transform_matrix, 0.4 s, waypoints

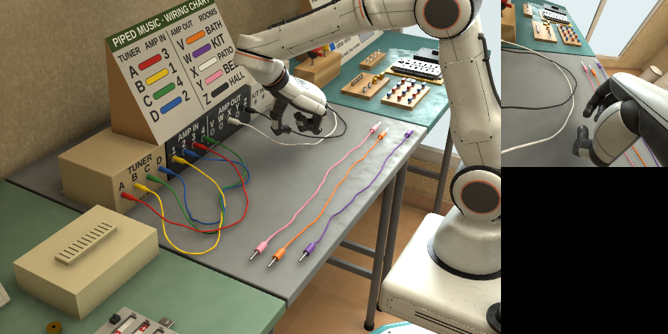R 539 -107 63, 16 -11 -98, -64 -77 -2, 8, tips 24 46 155, 25 87 157, 9 63 104, -14 57 93, -31 56 83. Base. Camera -89 1112 800, 45 -72 -52, -85 -53 0
matrix: 0.750 -0.642 0.159 0.539 -0.633 -0.766 -0.110 -0.107 0.193 -0.019 -0.981 0.063; gripper: 0.008; thumb: 0.024 0.046 0.155; index: 0.025 0.087 0.157; middle: 0.009 0.063 0.104; ring: -0.014 0.057 0.093; little: -0.031 0.056 0.083
base: 0.000 0.000 0.000

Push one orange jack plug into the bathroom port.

matrix: 0.447 -0.890 0.091 0.464 -0.875 -0.456 -0.164 -0.197 0.188 -0.006 -0.982 0.054; middle: 0.009 0.062 0.105; little: -0.031 0.057 0.083
